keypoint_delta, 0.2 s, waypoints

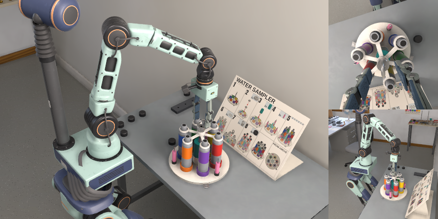R 154 1018 1318, 0 100 0, -60 0 80, 56. Base. Camera 1264, 0 59 81, 100 0 0

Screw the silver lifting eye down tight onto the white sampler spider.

R500500500520500523480500477 B500500500
